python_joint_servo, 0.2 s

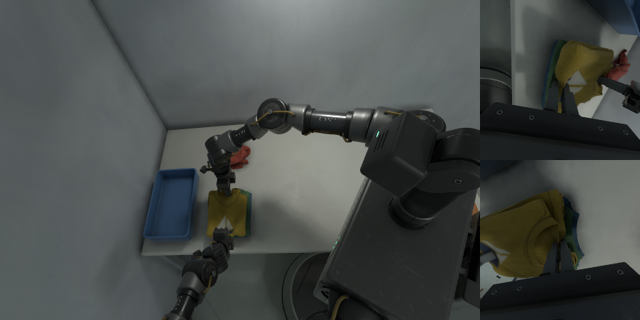R joints 83 -3 -121 50 -56 25 -61, 593 -39 61, -12 18 -98, 51 -84 -21, 5. L joints 69 40 -109 108 -19 -23 -12, 499 116 59, 33 -54 -77, 41 -65 64, 8. Torso joints 796. Base. Camera 152 286 1074, 40 -40 -83, -83 -53 -14
right.servo_j([1.452, -0.047, -2.116, 0.873, -0.970, 0.431, -1.069])
right.gripper.move(0.005)
left.servo_j([1.202, 0.696, -1.906, 1.878, -0.335, -0.395, -0.210])
left.gripper.move(0.008)
torso.move(0.796)
base.move(0.000, 0.000, 0.000)

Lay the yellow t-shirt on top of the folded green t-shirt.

right.servo_j([1.452, -0.051, -2.121, 0.870, -0.973, 0.427, -1.067])
right.gripper.move(0.010)
left.servo_j([1.202, 0.691, -1.908, 1.873, -0.342, -0.396, -0.204])
